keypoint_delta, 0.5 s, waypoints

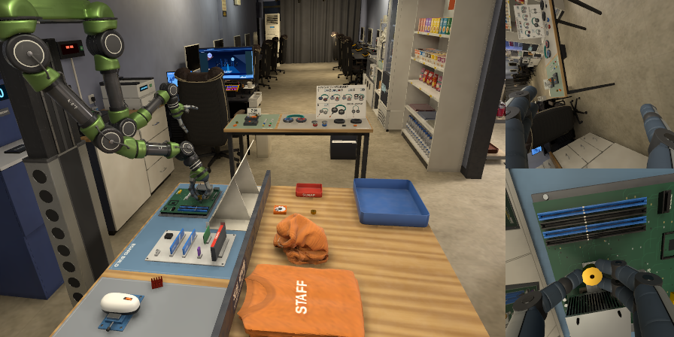R -288 749 1438, -7 100 1, -97 -7 23, 13, tips 0 -15 143, 12 15 145, -12 15 145. L -393 502 1947, 45 62 64, -35 78 -51, 126, tips 0 75 145, 12 -74 147, -12 -74 147. Base. Camera 1624, -2 39 92, 100 5 0

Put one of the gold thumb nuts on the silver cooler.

R499500497502500492501499514t500497500i500502500m500502500 L500500500500500500500500500 B500500500
